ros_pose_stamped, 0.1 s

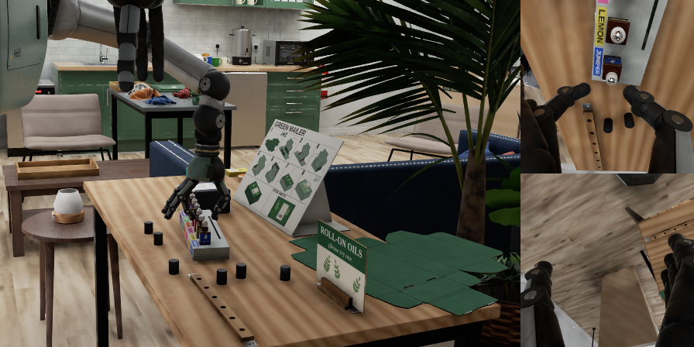R 365 -303 499, 0 0 -100, 0 100 0, 126, tips 0 -75 145, 23 74 147, 0 74 147, -23 74 147. L 437 355 112, -4 -3 -100, 98 21 -4, 37, tips 0 28 144, 23 -92 138, 0 -27 146, -23 -90 138. Base. Camera 487 -1164 566, 5 97 -22, 100 -5 3
right_pose: {position: {x: 0.3654, y: -0.3030, z: 0.4989}, orientation: {x: 0.000, y: -1.000, z: 0.001, w: 0.001}}
right_gripper: {position: 0.1261}
right_thumb: {thumb_x: 0.0000, thumb_y: -0.0753, thumb_z: 0.1451}
right_index: {index_x: 0.0230, index_y: 0.0737, index_z: 0.1467}
right_middle: {middle_x: 0.0000, middle_y: 0.0737, middle_z: 0.1467}
right_ring: {ring_x: -0.0230, ring_y: 0.0737, ring_z: 0.1467}
left_pose: {position: {x: 0.4374, y: 0.3553, z: 0.1124}, orientation: {x: -0.627, y: -0.779, z: 0.021, w: 0.006}}
left_gripper: {position: 0.0370}
left_thumb: {thumb_x: 0.0000, thumb_y: 0.0277, thumb_z: 0.1444}
left_index: {index_x: 0.0230, index_y: -0.0916, index_z: 0.1375}
left_middle: {middle_x: 0.0000, middle_y: -0.0270, middle_z: 0.1459}
left_ring: {ring_x: -0.0230, ring_y: -0.0902, ring_z: 0.1382}
base: {forward: 0.0000, left: 0.0000, turn_left: 0.000}

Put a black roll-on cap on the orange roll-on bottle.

right_pose: {position: {x: 0.3656, y: -0.3030, z: 0.4986}, orientation: {x: 0.000, y: -1.000, z: 0.000, w: 0.001}}
right_index: {index_x: 0.0230, index_y: 0.0736, index_z: 0.1468}
right_middle: {middle_x: 0.0000, middle_y: 0.0736, middle_z: 0.1468}
right_ring: {ring_x: -0.0230, ring_y: 0.0736, ring_z: 0.1468}
left_pose: {position: {x: 0.4143, y: 0.3174, z: 0.1106}, orientation: {x: -0.519, y: -0.854, z: 0.030, w: 0.009}}
left_gripper: {position: 0.0491}
left_thumb: {thumb_x: 0.0000, thumb_y: 0.0336, thumb_z: 0.1452}
left_index: {index_x: 0.0230, index_y: -0.1016, index_z: 0.1305}
left_middle: {middle_x: 0.0000, middle_y: -0.0326, middle_z: 0.1465}
left_ring: {ring_x: -0.0230, ring_y: -0.1007, ring_z: 0.1310}
base: {forward: 0.0001, left: 0.0001, turn_left: 0.000}
